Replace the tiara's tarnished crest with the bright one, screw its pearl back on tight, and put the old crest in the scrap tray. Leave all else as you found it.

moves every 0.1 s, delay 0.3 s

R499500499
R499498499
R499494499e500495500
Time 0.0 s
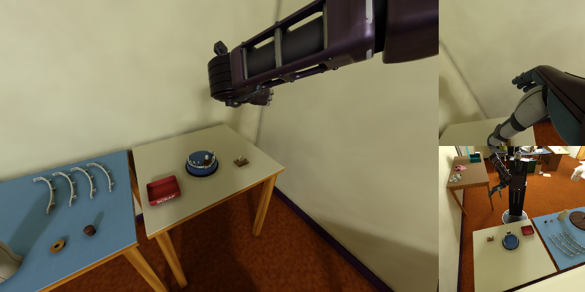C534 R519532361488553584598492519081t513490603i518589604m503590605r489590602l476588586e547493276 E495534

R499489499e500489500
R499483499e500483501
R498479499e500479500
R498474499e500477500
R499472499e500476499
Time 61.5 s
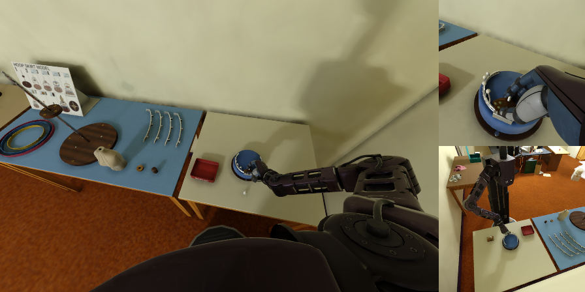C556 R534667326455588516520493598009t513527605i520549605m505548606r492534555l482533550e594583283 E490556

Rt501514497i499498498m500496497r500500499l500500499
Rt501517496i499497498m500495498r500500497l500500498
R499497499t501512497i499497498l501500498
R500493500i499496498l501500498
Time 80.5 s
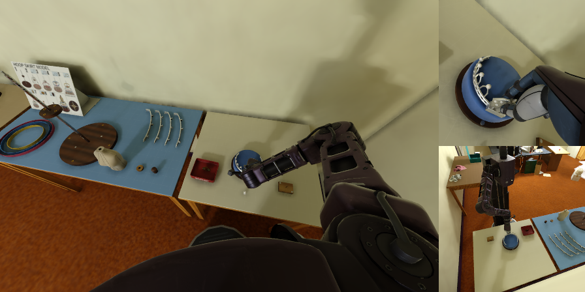C556 R533666325503600505536494593003t514531605i520545606m506547605r492536547l482535543e573579305 E490556

Rt500496500i500504500m501504500
Rt500490500i499513499m500511500r500500501l500500501
Rt500488499i500517498m500516499r500498505l500498504
Rt500491500i499515497m499509500r500499503l500499503
Ri500507498m500503500r500498505l501498505
Rt499499500i500501500r500499504
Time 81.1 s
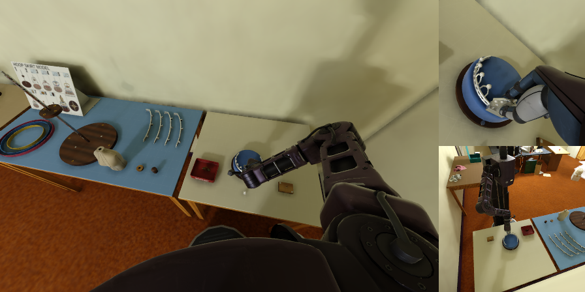C556 R533666325503600505536495593011t513527605i520549607m506552605r492536547l482535543e573579305 E490556

Ri500498501m500498500r500499504l501499503
R500497500r500500502
R500492500r500500502l500500501
R499483498500499500500r500500501l500500501
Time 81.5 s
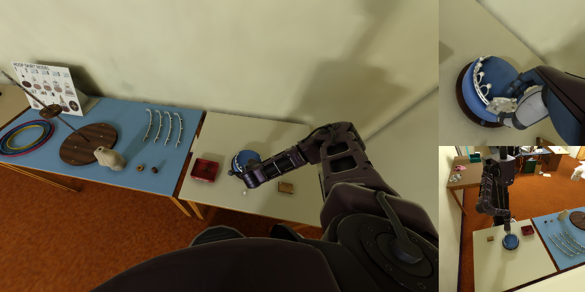C556 R533666325503600505536495593031t513518605i520562605m506561605r492534553l482533548e573579305 E490556

R498474495500498501500e502477508
R496473484499495502500e501472510
R494479468498490505500e507479503
R492489457498485507500e515495492
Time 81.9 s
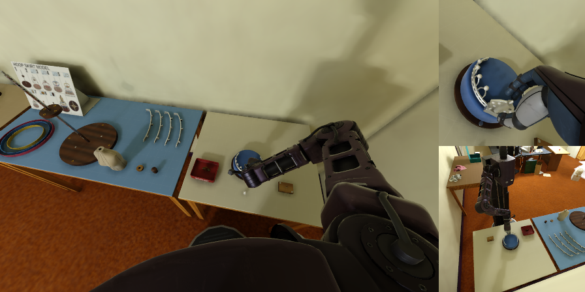C556 R533663325503600505536495593029t512518605i520560606m505560605r492534555l482533549e575577305 E490556

R493499456498483509500e524508481
R494513464498482505500e522520477
R495528477499482499500e512527480
R496540488500482495500e501531485
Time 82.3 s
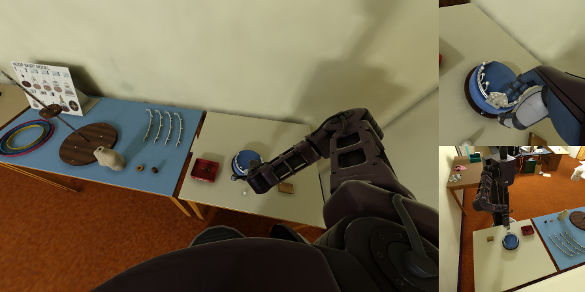C556 R532655317498600504527497596029t512518605i520560606m505560605r492534555l482532550e578570306 E490556

R497544495500484494500e497530487
R498538498500487495500e497525488
R499527499500491496500e498517491
R500515500500495498500e499509494
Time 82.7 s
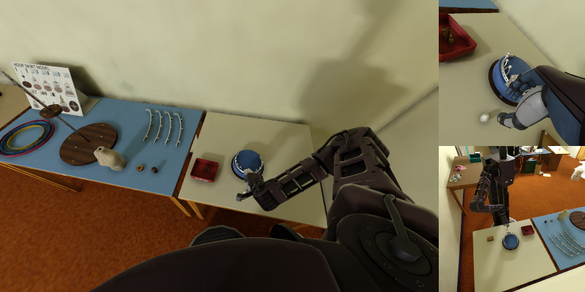C556 R529664305494600500501500600029t512518605i520560606m505560605r492534555l482532550e582579299 E490556

R499506500
hold
hold
hold
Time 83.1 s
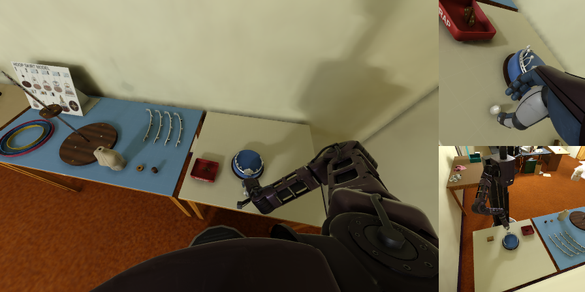C556 R529676304500600500487500599029t512518605i520560606m505560605r492534555l482532550e581587295 E490556

R500504500
R500508500e500507495
R500515500e501512490
R500518500e500515488
R500518500e499514489
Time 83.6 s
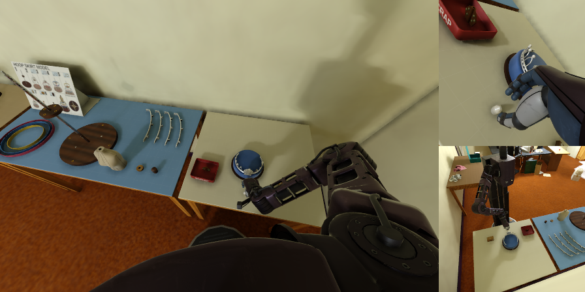C556 R529676305500600500487500599029t512518605i520560606m505560605r492534555l482532550e580587295 E490556

R499513500e499511491
R499507500501500500500
hold
hold
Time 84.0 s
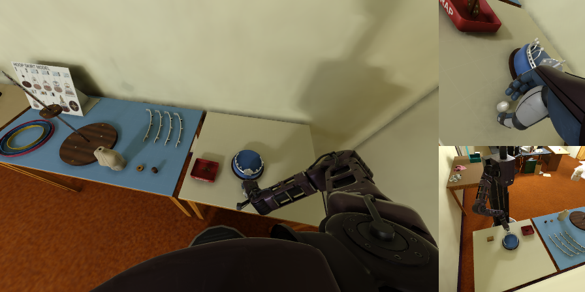C556 R529683305500600500487500599029t512518605i520560606m505560605r492534555l482532550e580592291 E490556

hold
Rt500505500i500494500m500495500
hold
Rt500505500i500494500
Rt500505500i500494500m500495500
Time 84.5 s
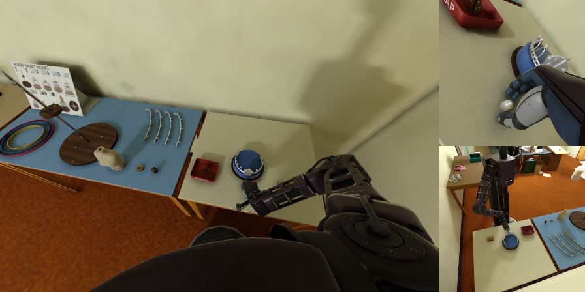C556 R529685305500600500487500599029t512518605i520560606m505560605r492534555l482532550e580594290 E490556

Rt500504500i500494500m500495500
Rt500504500i500494500m500495500
Rt500505500i500494500m500495500
Rt500505500i500493500m500495500
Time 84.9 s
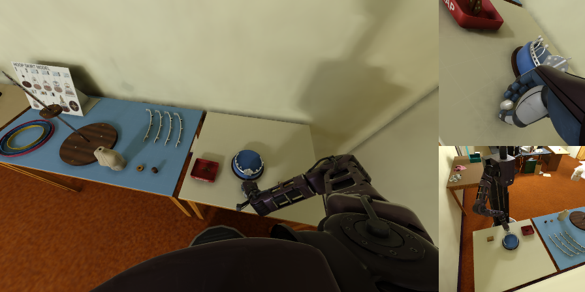C556 R529685305500600500487500599018t513524605i520553606m505555605r492534555l482532550e580594290 E490556

Rt500501500i500498499m500499500
Rt501506498i499497498m500498499
Rt501511496i499496497m500496497r500500498l500501498
Rt502515495i499494497m499495497l501500498
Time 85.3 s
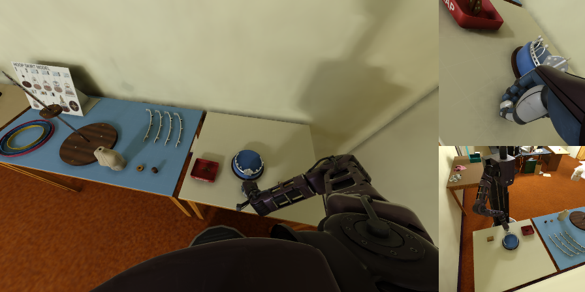C556 R529685305500600500487500599010t512527605i520548607m505550606r492534555l482532550e580594290 E490556

R499497500t502513496r500500497
R499493500i498493498m499494497l501500498
R500485500500498500500r500500498
R500476500500494500500t501512496r500500498l500500498
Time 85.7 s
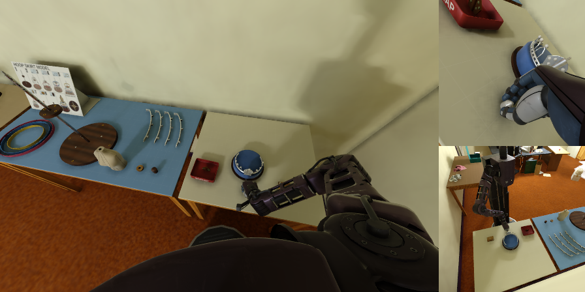C556 R529685305500600500487500599008t512528605i520547605m506549605r492534555l482533549e580594290 E490556

R499464500500488500500
R499453499500484500500m500494498r500500498l500500498
R499449503500482500500
R501451508500481500500r500500498l500501498
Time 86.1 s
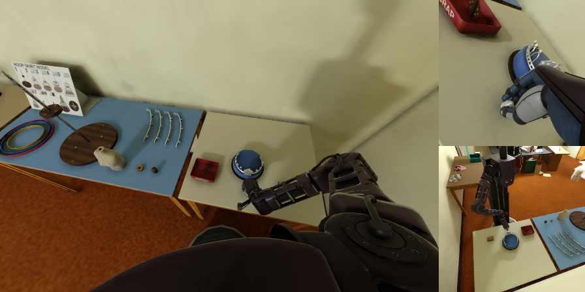C556 R530680305500600500484500599007t513528604i520547606m505549605r492534552l483533546e583591290 E490556

R503461520500480500500
R505475532499480499500
R506488541499481500500r500501499l500501499e502472509
R507496544500483500500e496478513
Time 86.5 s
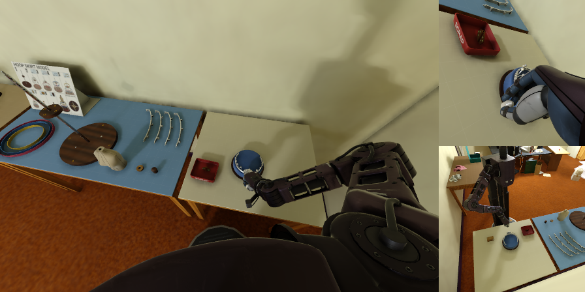C556 R530661306500600500462500593007t512528604i520547606m505549605r492534550l482533545e593577289 E490556

R506502535500486500500
R503506521500490500500
R501507508500490500500r499501499
R500505501500486500500
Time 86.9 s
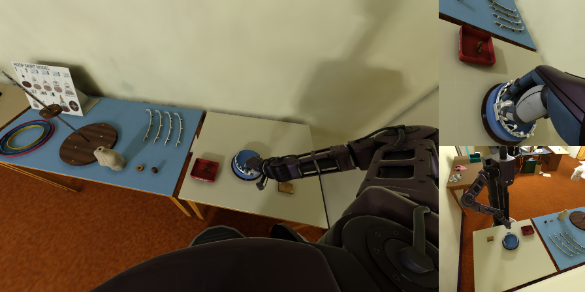C556 R532655320500600500440500580007t512528604i520547606m505549605r492534548l482534543e595565292 E490556

R499502500500476500500
R498500500500462500500
R499499500500452500500
R499499500500447500500e476488523
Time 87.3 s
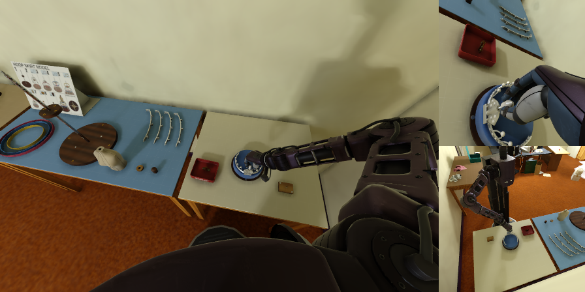C556 R533657326500600500428500569007t512528604i520547606m505549605r491535548l482535543e593564295 E490556

R499499499500447500500e478500518
R499500498500447500500e483511511
R500500498499447500500e484520508
R500500498499447499500e484525506
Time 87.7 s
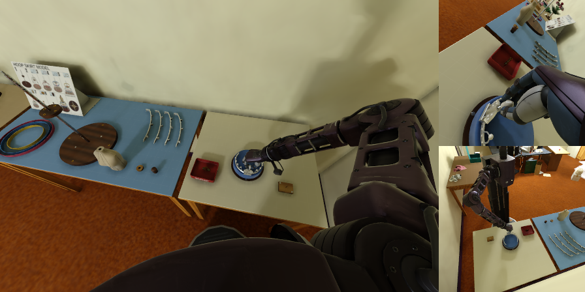C556 R533657326500600500404500527007t512528604i520547606m505549605r491535548l482535543e586558302 E490556

R500500499500447499500
R500500499500447499500
R499499499500446499500
R499499498500446499500
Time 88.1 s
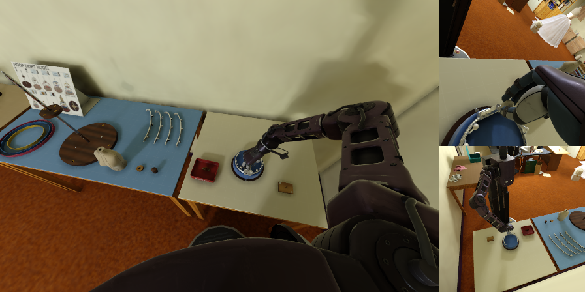C556 R533657326499600500410499457007t512528604i520547606m505549605r491535548l482535543e579565306 E490556

R499499498500453500500
R499499499499465500500
R500499499499479499500
R500499499500491499500
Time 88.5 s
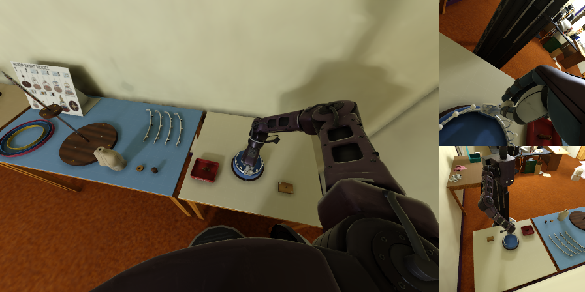C556 R533657326500600500460500409007t512528604i520547606m505549605r491535548l482535543e567568312 E490556

hold
hold
R499500498500500500500
hold
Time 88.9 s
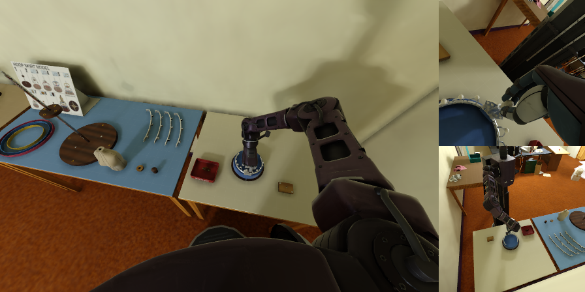C556 R534657326500600500502500400007t512528604i520547606m505549605r491535548l482535543e560568314 E490556

hold
R500501498
R501502497
R501503498
R500503498
R499504499
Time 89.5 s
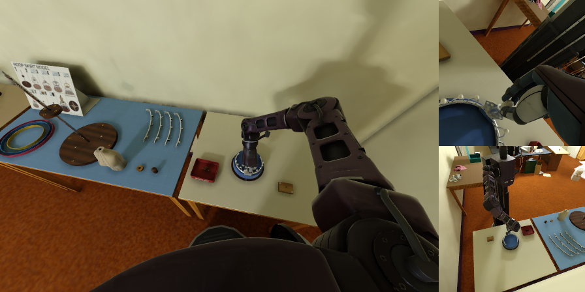C556 R534658326500600500502500400007t512528604i520547606m505549605r491535548l482535543e560568314 E490556

R499503499
R499503499
hold
hold
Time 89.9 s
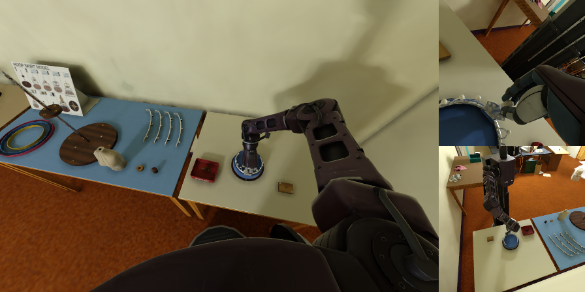C556 R534659325500600500502500400007t512528604i520546606m505549605r491535548l482535543e560569314 E490556

R498500499501506500500
R497500499501513500500t500514496m500494497r500501499l500501500
R497500499500523500500
R497500499500532500500
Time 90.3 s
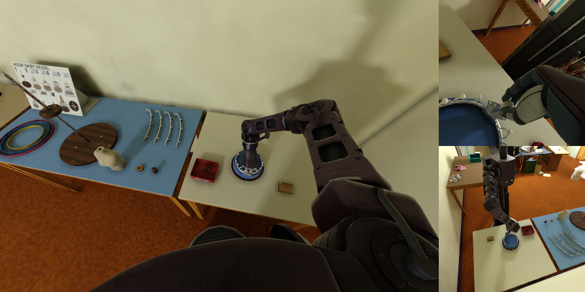C556 R534660325500600500502500400007t512528604i520546605m505549605r491535548l482535543e560569314 E490556

R497500499500543501500t500514495
R498500499501551501500
R498500500501556501500
R498500500500557500500e537494479
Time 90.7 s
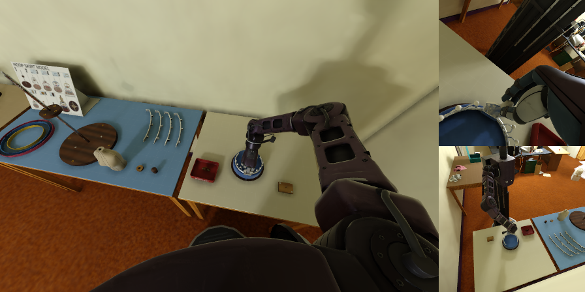C556 R533660325501600500469500405007t512528605i520546605m505549605r491536547l482535543e564570312 E490556

R498500500500557500500
R498500500500557500500
R498500500501557501500
R498500500500557501500
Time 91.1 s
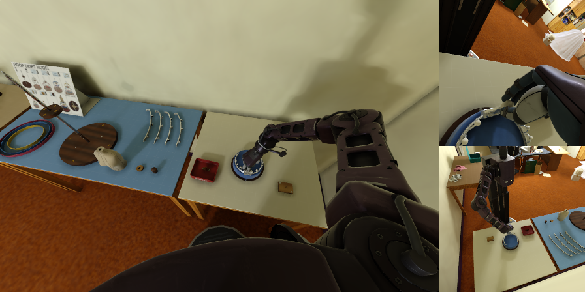C556 R533660325500600500418500442007t512528604i520546605m505549605r491536547l482536543e578569305 E490556

R498500501500557501500
R498500501500557501500e499491503
R499500501501558500500e503505496
R499500501500557499500e509522486
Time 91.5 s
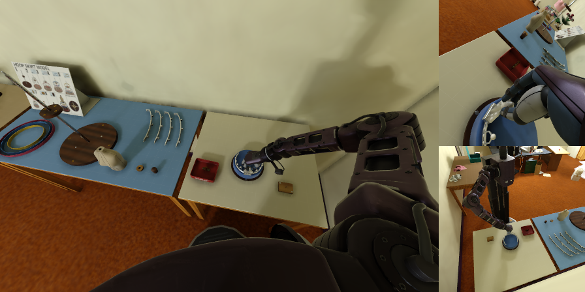C556 R533660326500600500403500524007t512528604i520545605m505549605r491536547l482536543e588564299 E490556

R500500500500557499500e509535480
R501500500500556499500
R501500500500557500500
R500501500500555500500
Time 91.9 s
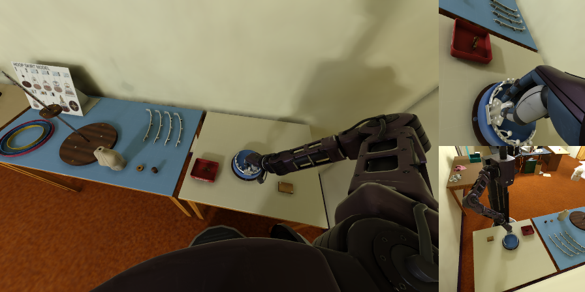C556 R533660326499600500439499579007t511527604i520545605m505548605r491536547l482536543e589564298 E490556

R500500499500545499500e478521510
R500500499500533499500t503513496m500492497e478508515
R498501498500525500500e468487531
R499501498500523500500e458472540
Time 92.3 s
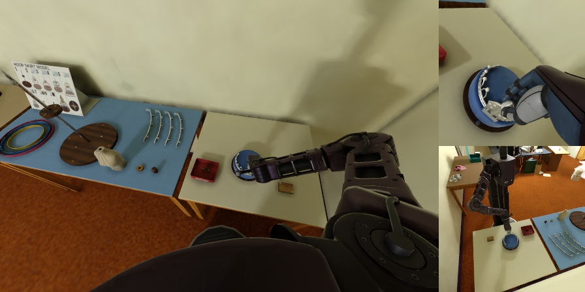C556 R533660326499600500509500600007t511528604i520546605m505550605r491536547l482536543e587577295 E490556

R500500499500525499500i498492497m500492497e453468540
R501500499500529499500e454476530
R501500499500529499500m500491496e462483521
R500500499500520499500
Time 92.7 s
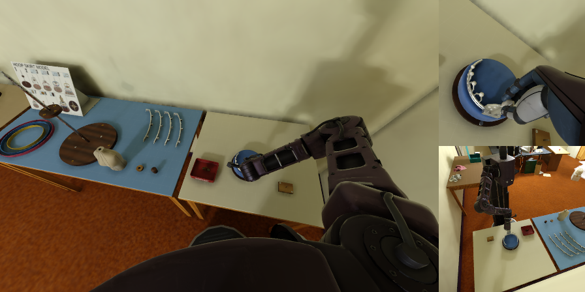C556 R532660325499600500551500586007t512530604i520547606m505551605r491536547l482536543e575574305 E490556

hold
R500500498
hold
R499499499500500500500
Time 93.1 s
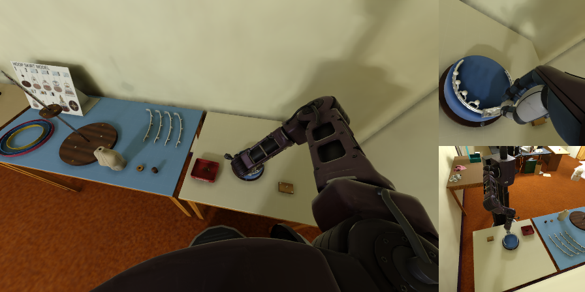C556 R533660326500600501575499566007t512529604i520546606m506550605r491536547l482536543e561567314 E490556

hold
hold
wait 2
R499499499500500500500
hold
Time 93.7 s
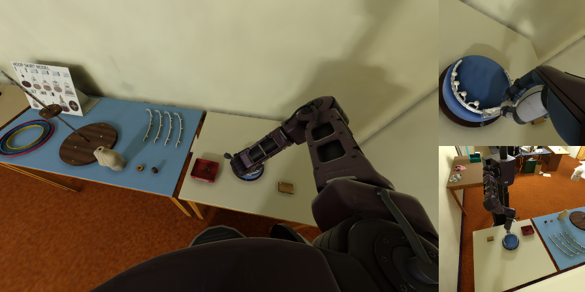C556 R533660326500600501576499565007t513529604i520546606m506550605r491536547l482536543e560568314 E490556

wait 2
R500500498500498500500t501508498i499496498m499495498
R500500498500496500500t500501500i500499500m500499500
R500500498499490500500t500498500i500502500m500502500
R500500498499482500500t500496500i500504500m501504500e512499496
R500501498500470500500t500494500i500509500m500506500r500499501l500499501e524503490
R499501498500459500500i499509499m500506500l500500502e539507481
